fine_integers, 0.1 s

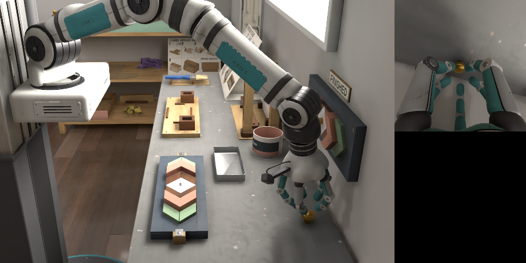R 703 -309 60, 19 12 -98, 46 87 19, 40, tips 0 -30 145, 26 -9 145, 16 22 145, -16 22 145, -27 -9 145. Base. Camera 437 -1163 622, 1 91 -41, 100 -1 0
70273,-30882,6016,7328,28879,2427,4032,0,-2976,14526,2622,-862,14482,1601,2203,14472,-1594,2238,14475,-2728,-891,14460,0,0,0

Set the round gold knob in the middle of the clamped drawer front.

70822,-30919,5209,7353,28456,2922,4968,0,-3266,14617,3177,-981,14660,1976,2702,14650,-1955,2640,14655,-3173,-1008,14617,3,3,0
